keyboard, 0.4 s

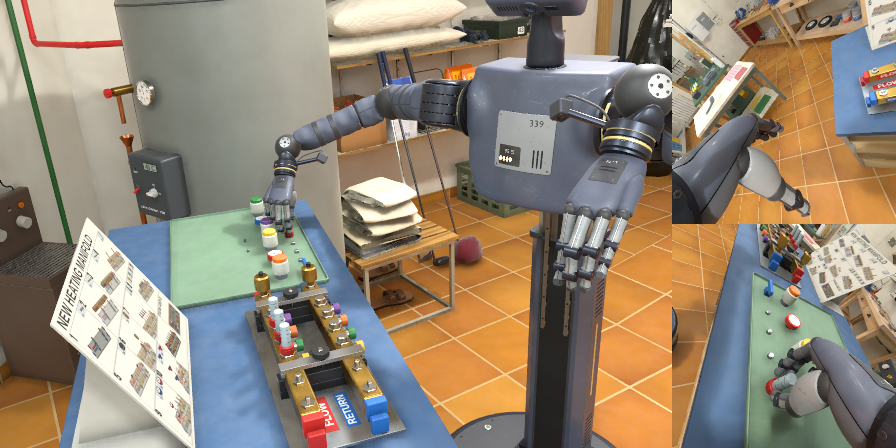R -180 648 1599, -1 100 -4, -23 -5 -97, 20, tips 15 29 125, 24 63 126, 6 65 125, -10 40 66, -22 39 60. L 291 375 738, 0 100 0, 70 0 71, 96, tips 15 12 123, 21 -106 124, 4 -106 125, -13 -107 122, -28 -104 102. Base. Camera 682, -3 38 93, 100 8 0

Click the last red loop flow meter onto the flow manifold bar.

R> d1 r1 s1 x12 thumb 0 1 0 index -1 -6 -1 middle 0 -6 0
